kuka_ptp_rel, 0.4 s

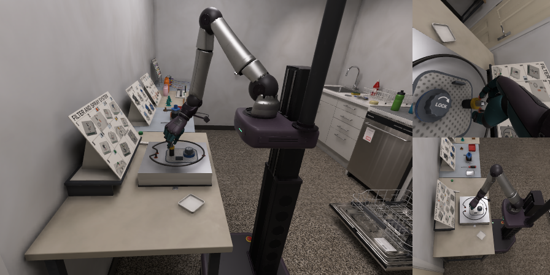R joints 36 47 0 122 -84 -39 -14, 430 -116 132, 30 -16 -94, 50 87 0, 23, tips 15 20 125, 15 73 126, 6 43 75, -10 41 64, -21 38 59. Torso joints 883. Base. Camera 376 847 589, -10 -91 -40, -99 9 6

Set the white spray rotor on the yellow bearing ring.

PTP_REL {A1 -1.03, A2 -7.64, A3 -1.10, A4 1.69, A5 -6.93, A6 -0.55, A7 9.42}
GRIP(22.1)
SET_middle({middle_x 0.0, middle_y 0.0, middle_z -1.1})
SET_ring({ring_x 0.0, ring_y -1.0, ring_z 0.6})
